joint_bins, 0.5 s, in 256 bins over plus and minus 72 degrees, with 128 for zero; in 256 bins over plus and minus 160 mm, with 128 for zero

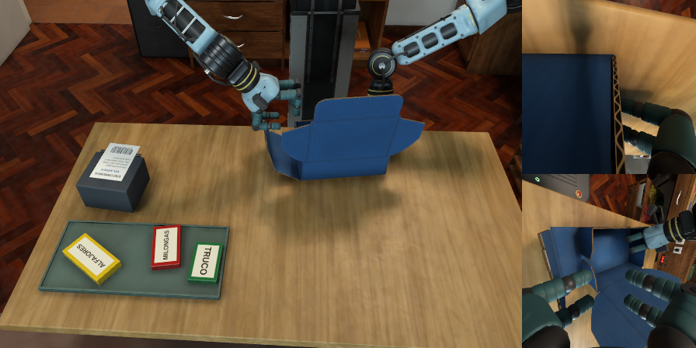R joints 79 54 -95 95 120 -56 -69, 474 -119 140, -6 64 -76, -8 76 64, 36, tips 19 -26 111, 19 26 111, -19 26 111, -19 -27 111. L joints 82 29 -122 108 41 -63 17, 452 102 7, 43 3 -90, -10 99 -1, 7, tips 19 12 108, 19 -11 107, -19 -11 107, -19 12 107. Torso joints 713. Base. Camera 1279 -147 802, -69 -4 -73, -3 100 -2

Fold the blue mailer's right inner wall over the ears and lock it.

122 137 131 113 136 117 104 84 128 128 128 128 128 128 128 128 128 128 128 127 128 128 128 128 128 128 128 10 128 128 128 128 128 128 128 128 128 128 128 128 129 128 128 128
